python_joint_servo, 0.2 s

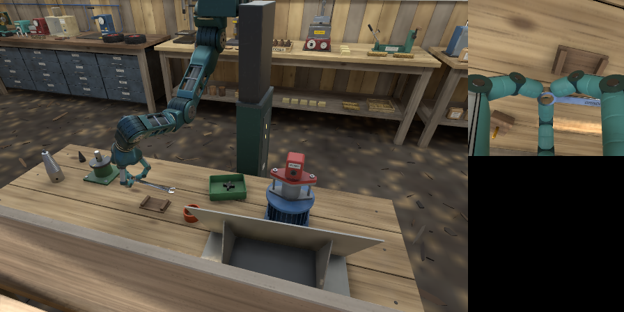R joints -87 47 61 -43 -111 -94, 180 515 100, 0 0 -100, -97 24 0, 13, tips 0 -13 134, 13 7 134, -14 8 135. Torso joints 633. Base. Camera -400 1068 692, 28 -78 -56, -94 -33 -1
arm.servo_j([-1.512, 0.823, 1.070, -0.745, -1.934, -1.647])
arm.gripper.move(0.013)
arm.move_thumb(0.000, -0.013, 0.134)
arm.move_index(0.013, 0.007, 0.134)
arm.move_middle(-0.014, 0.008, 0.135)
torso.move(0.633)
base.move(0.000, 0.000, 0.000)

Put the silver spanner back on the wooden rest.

arm.servo_j([-1.510, 0.818, 1.067, -0.741, -1.927, -1.642])
arm.gripper.move(0.000)
arm.move_thumb(-0.001, -0.006, 0.131)
arm.move_index(-0.012, -0.001, 0.113)
arm.move_middle(0.015, 0.001, 0.110)
